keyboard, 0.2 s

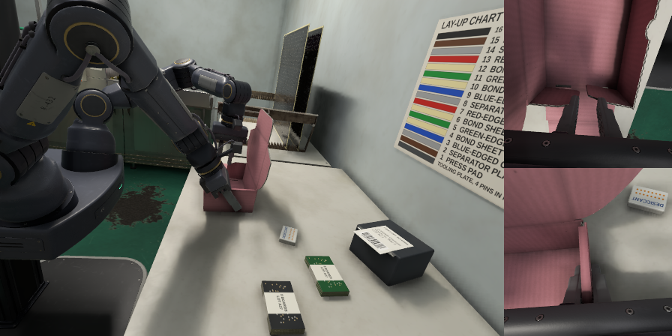R 7 368 633, 58 80 10, 16 0 -99, 10. L -48 319 825, -7 100 -2, -98 -7 -16, 24. Base. Camera 392, 5 37 93, 99 -14 0

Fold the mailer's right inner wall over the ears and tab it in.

R> r2 x1 L> d1 r3
